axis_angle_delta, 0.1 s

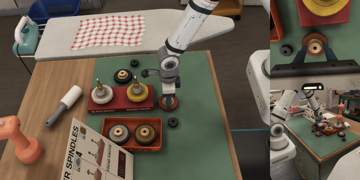R 515 69 50, 0 0 -100, 1 -100 0, 52. Base. Camera 542 739 903, 10 -64 -76, -99 -3 -10

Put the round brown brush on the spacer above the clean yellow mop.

position: 0.0 0.0 -0.2; rotation: 0.33 -0.71 -0.63 0.1
base: 0.0 0.0 0.0
